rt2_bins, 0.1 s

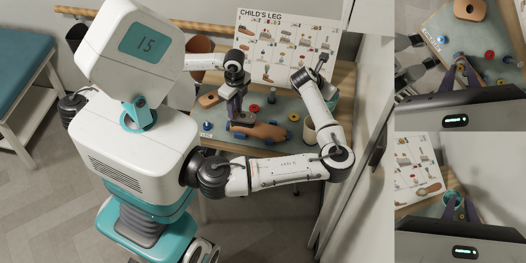R 644 -375 205, 67 -24 -70, -34 -94 0, 26. L 459 -87 119, 0 0 -100, 98 -18 0, 32. Base. Camera -400 -527 1285, 49 35 -80, 51 -86 -7

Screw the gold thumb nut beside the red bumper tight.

0 128 128 128 128 128 128 204 128 128 128 128 128 128 220 128 128 128
